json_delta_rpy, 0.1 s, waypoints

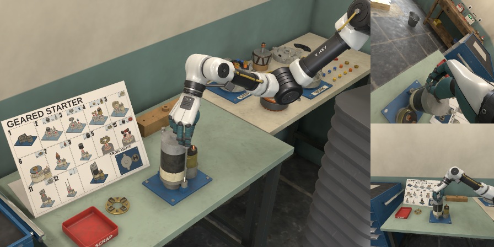R 525 -308 206, 0 -1 -100, 81 59 0, 1, tips 15 39 124, 24 56 125, 5 54 125, -10 42 57, -22 41 51. Base. Camera 1203 754 1107, -44 -70 -56, -86 50 5

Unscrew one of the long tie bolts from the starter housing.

{"arm": {"position": {"x": 1.7, "y": -1.0, "z": 0.0}, "rotation": {"roll": 0.6, "pitch": -0.1, "yaw": 42.5}, "grip": 0.00, "thumb": {"thumb_x": 0.4, "thumb_y": 14.2, "thumb_z": -5.4}, "index": {"index_x": -2.0, "index_y": -9.0, "index_z": -3.8}, "middle": {"middle_x": 0.0, "middle_y": -6.2, "middle_z": -3.0}, "ring": {"ring_x": -0.1, "ring_y": 0.1, "ring_z": -0.1}, "little": {"little_x": 0.5, "little_y": -0.4, "little_z": 0.9}}, "base": {"forward": 0.3, "left": -0.2, "turn_left": 0.0}}
